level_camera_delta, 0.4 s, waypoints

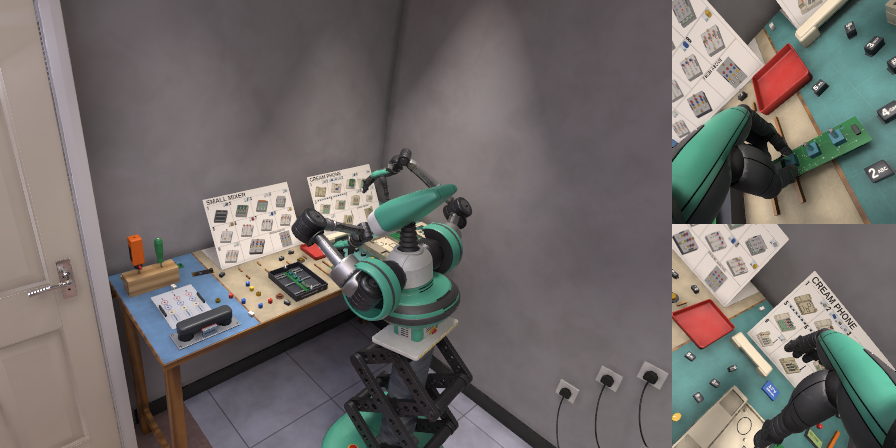R 243 775 1848, 1 100 0, -84 1 54, 96, tips 15 -12 123, 21 106 124, 4 106 125, -13 107 122, -28 104 102. L 115 1016 1643, -5 100 -5, 67 0 -74, 1, tips 15 -35 124, 17 -58 125, 7 -44 68, -10 -40 60, -21 -40 55. Base. Camera 1065, 4 45 89, 100 -8 0

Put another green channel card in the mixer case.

R500500500 L447481463502432498499t502484495i502516494m500500496r500500498l500499497
